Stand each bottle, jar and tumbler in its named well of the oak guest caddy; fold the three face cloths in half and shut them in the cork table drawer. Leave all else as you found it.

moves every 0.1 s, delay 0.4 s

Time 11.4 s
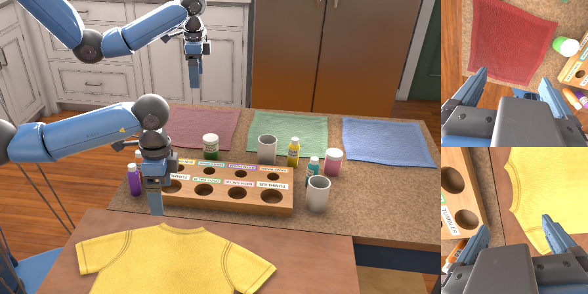C535 R464662430500600500494500400094e385613419 L481638543500600500494500400094e406605530

hold
B500501496
B501504484
B503509469
R500500500 B505513455
B506516444
B507519435
B507520431
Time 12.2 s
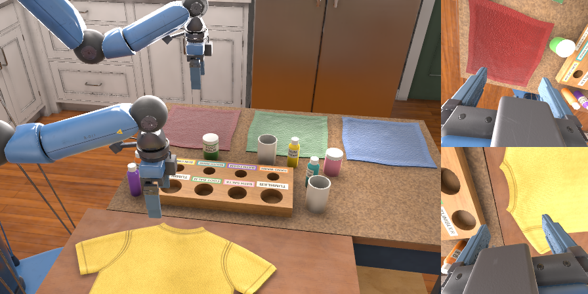C535 R463662427500600500491500400094e385613418 L483638539500600500491500400094e407605529

B507520430
L499499500 B507518433
B507517438
B505514448
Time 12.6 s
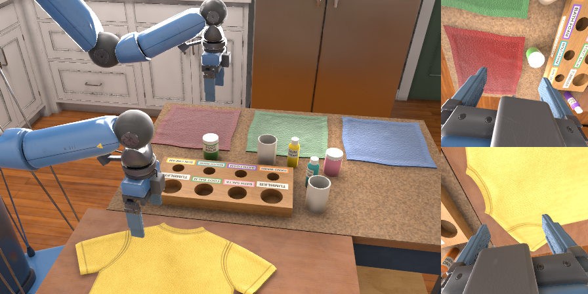C535 R458662414500600500476500403094e379613417 L495638521500600500476500403094e419605522

B504511460
B502507475
B501503490
B500500498
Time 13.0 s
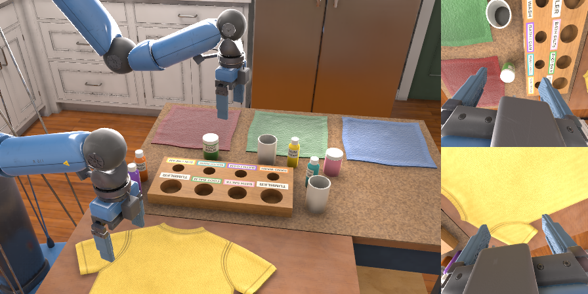C535 R447662396500600500455500411094e371613417 L507638492500600500455500411094e433605512

B500500499
B500501497
B500502495
B501502493
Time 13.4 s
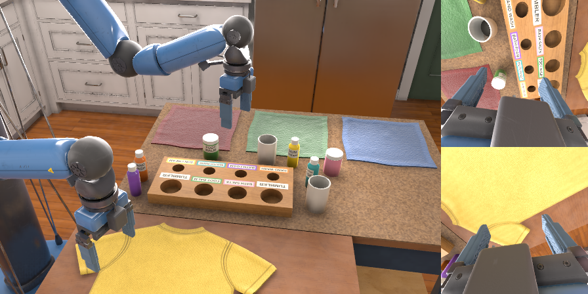C535 R443662391500600500449500414094e368613417 L510638484500600500449500414094e437605506

B501502492
B501503491
B501503489
B501503488
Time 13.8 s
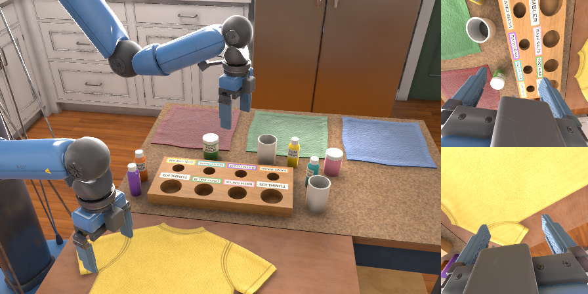C535 R442662390500600500448500415094e367613417 L510638482500600500448500415094e437605506

B501504487
B501504486
B501504485
B502504485
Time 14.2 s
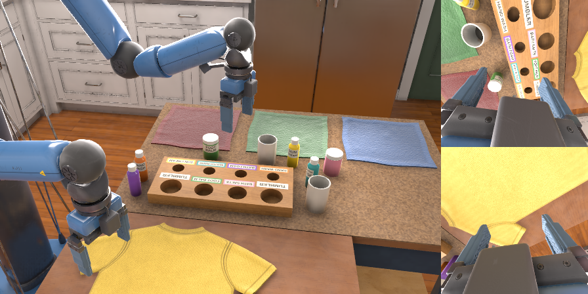C535 R440662388500600500445500416094e367613417 L511638478500600500445500416094e439605504

B502505484
B502505483
B501505483
B501505483
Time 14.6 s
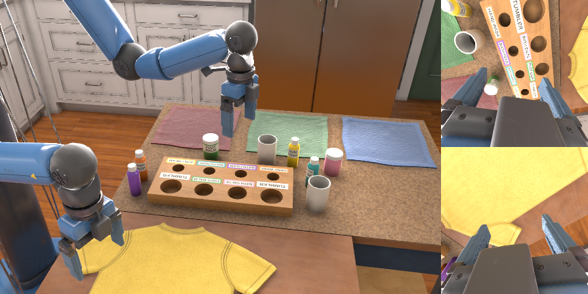C535 R437662385500600500442500419094e365613417 L511638472500600500442500419094e441605501

B501505483
B502505482
B502505483
B502505483
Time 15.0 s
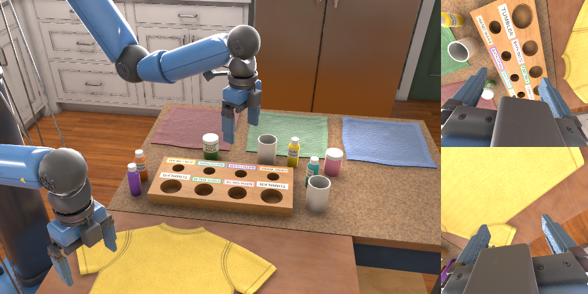C535 R434662382500600500438500422094e363613418 L512638464500600500438500422094e443605497

B501504483
B501504484
B501504485
B502504486
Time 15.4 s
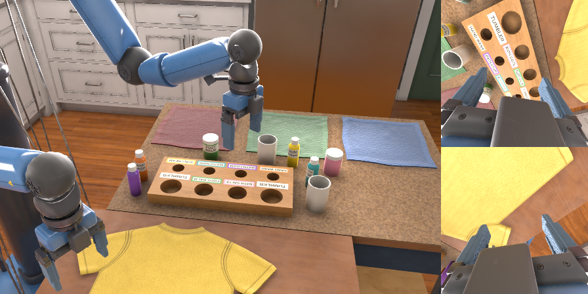C535 R430662379500600500434500425094e361613418 L513638457500600500434500425094e446605494

B501504486
B501504487
B501504488
B501503490
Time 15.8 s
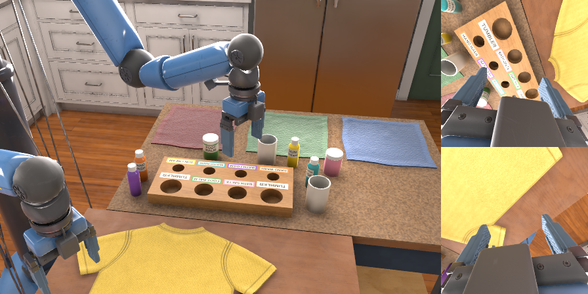C535 R426662376500600500430500429094e359613419 L512638450500600500430500429094e447605490

B501502491
B501502493
B501502494
B500501495
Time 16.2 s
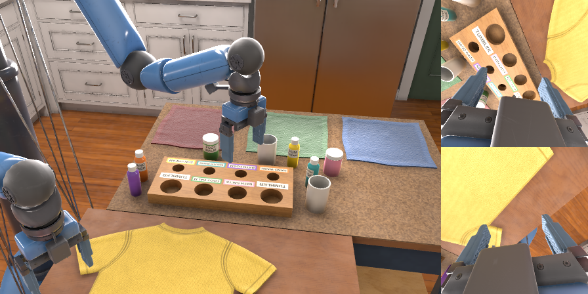C535 R423662374500600500428500431094e358613420 L513638445500600500428500431094e449605487

B500501496
hold
hold
hold
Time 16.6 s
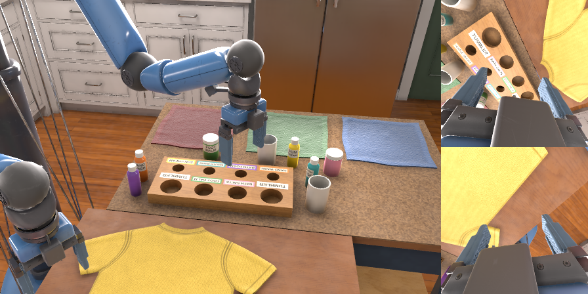C535 R421662373500600500426500433094e357613420 L512638442500600500426500433094e450605485

hold
hold
hold
hold
hold
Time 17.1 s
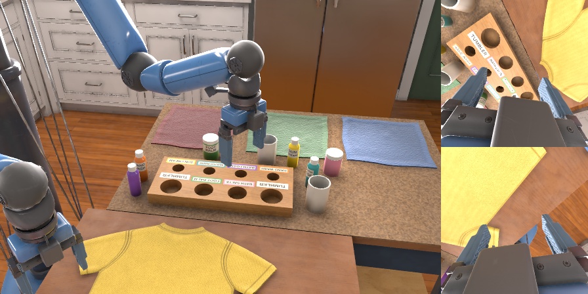C535 R421662373500600500426500433094e357613420 L512638441500600500426500433094e450605485

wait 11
L494502501498501498500
L487506503496502497494
L480509504495502496500
L474511505493503494488
L466512508493504494500
L460512511495505496494
L456512513497505498500
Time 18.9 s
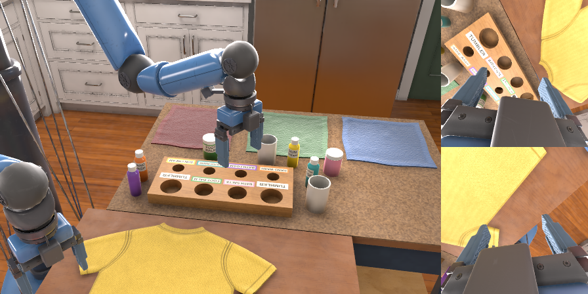C535 R421662373500600500426500433094e357613420 L510640442502600497425500434094e446608487

L454511514499505499494
L454510514500505500500
L454509514500505501494
L454509515500505501500
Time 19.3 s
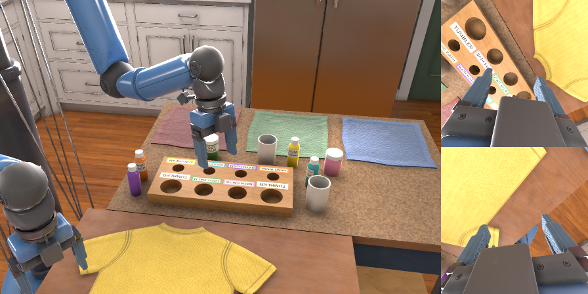C535 R421662373500600500426500433094e357613420 L495645445510599487421500439076e430616497

L453510515500505500495
L453510515500505500500
L454510515500505501493
L456514514500505501500
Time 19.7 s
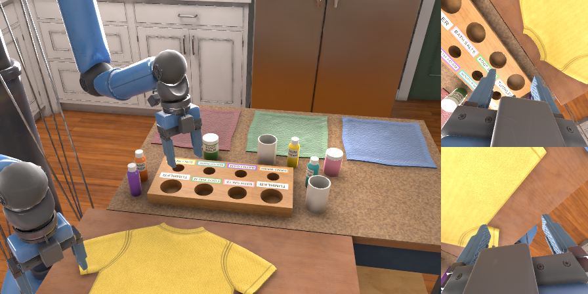C535 R421662373500600500426500433094e357613420 L475649451510598486417500445064e413620509

L460521512500505500500
L471530509
L484536505
L494535502
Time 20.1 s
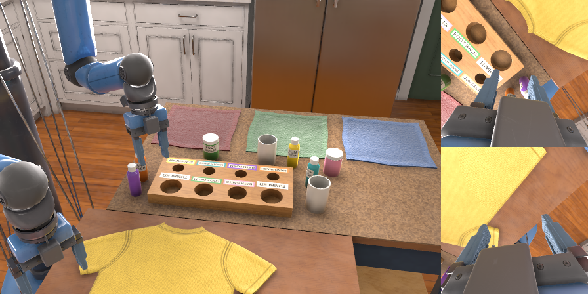C535 R421662373500600500426500433094e357613420 L454653458509598485413500451052e399619524

L498529501
L500521500
L500514500
L500506500
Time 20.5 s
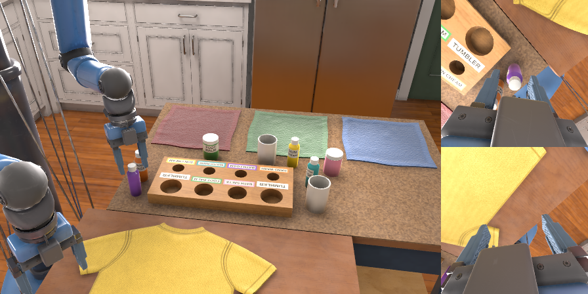C535 R421662373500600500426500433094e357613420 L441666462508598485411501455052e393616537

hold
hold
L500500500500500500497
hold
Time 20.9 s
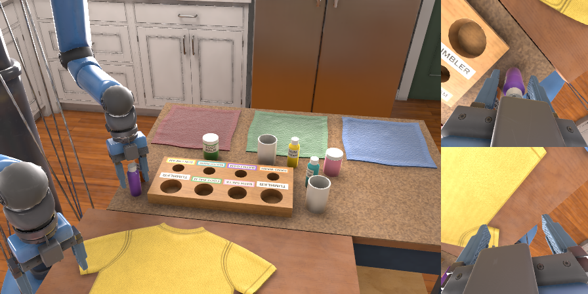C535 R421662373500600500426500433094e357613420 L441676462508599485411500455052e392616538

hold
L500499500500500500497
L500499500500500500497
hold
L500500500500500500497
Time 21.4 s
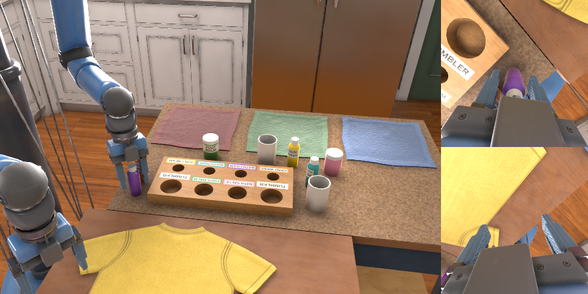C535 R421662373500600500426500433094e357613420 L441676462508598485411500455049e392616538

hold
L500500500500500500497
hold
L500500500500500500497
